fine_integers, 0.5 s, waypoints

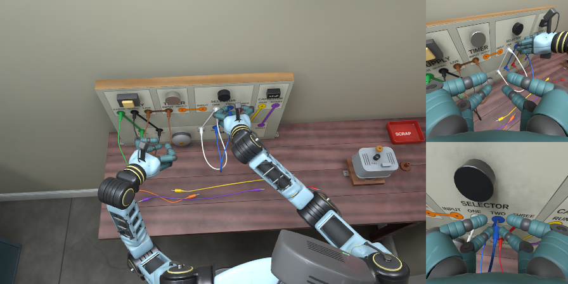R 624 72 1072, 89 11 -45, 12 -99 0, 25, tips 19 -21 109, 19 21 110, -19 9 131, -19 -12 132. L 469 286 1141, 78 -45 -42, -50 -87 0, 25, tips 19 20 109, 19 -21 109, -19 -17 131, -19 17 131. Base. Camera 29 167 1996, 46 -3 -89, -6 -100 0
62356,7171,107233,-26134,-1560,-16124,2492,1857,-2059,10922,1857,2053,10954,-1857,915,13091,-1857,-1241,13228,46882,28633,114063,23566,-6319,14985,2530,1856,2042,10945,1857,-2107,10939,-1857,-1691,13120,-1857,1670,13093,0,0,0

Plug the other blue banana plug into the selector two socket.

62328,7189,107107,-26143,-1568,-16135,2515,1857,-2103,10894,1857,2049,10969,-1857,824,13168,-1857,-271,12850,47059,28634,113988,23577,-6322,14970,2523,1856,1988,10876,1857,-2126,10950,-1857,-1757,13075,-1857,1710,13042,8,0,-1
